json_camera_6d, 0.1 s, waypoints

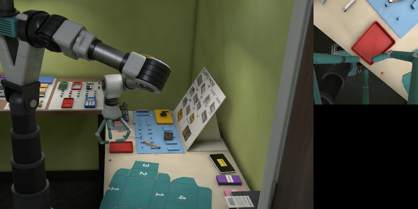R -198 182 1721, -4 92 40, 32 39 -86, 34, tips 0 -23 167, 20 12 167, -20 12 168. Base. Camera 1677, 4 -92 -39
{"arm": {"position": [-0.198, 0.182, 1.721], "rotation": [0.945, -0.093, 0.314, 0.324, 0.392, -0.861], "gripper": 0.034, "thumb": [0.000, -0.023, 0.167], "index": [0.020, 0.012, 0.167], "middle": [-0.020, 0.012, 0.168]}, "base": [0.000, 0.000, 0.000]}

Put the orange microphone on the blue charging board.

{"arm": {"position": [-0.198, 0.198, 1.694], "rotation": [0.990, -0.017, 0.143, 0.138, 0.403, -0.905], "gripper": 0.034, "thumb": [0.000, -0.023, 0.167], "index": [0.020, 0.012, 0.167], "middle": [-0.020, 0.012, 0.167]}, "base": [0.000, 0.000, 0.000]}
